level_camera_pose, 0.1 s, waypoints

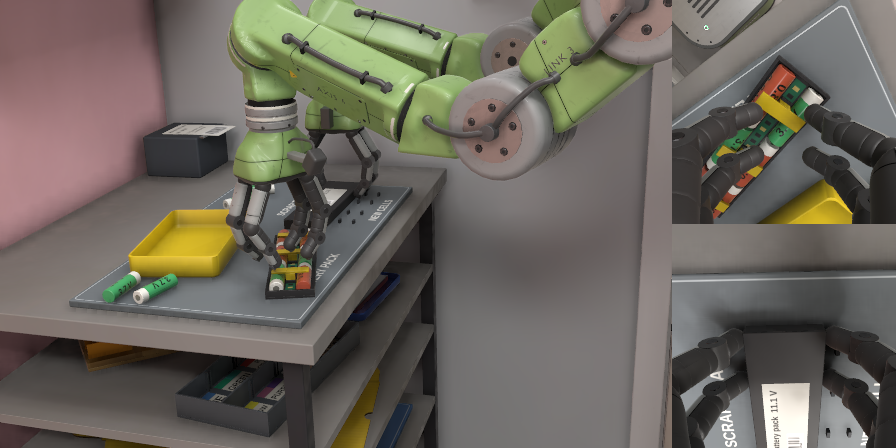R -15 399 1361, 0 100 0, 95 0 -31, 56, tips 19 -35 146, 18 37 147, -18 37 147, -18 -35 147. L -84 368 997, 0 100 0, -80 0 -60, 29, tips 19 22 146, 18 -23 147, -18 -23 146, -18 23 146. Base. Camera 425, -2 32 95, 100 5 0
R496600590500600500595500469056t500500500i500500500m500500500r500500500 L479592499500600500420500440029t500500500i500500500m500500500r500500500 B500500500

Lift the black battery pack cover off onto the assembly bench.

R496600590500600500595500469055 L478592499500600500436500423021t500492496i500513494m500513494r500487494
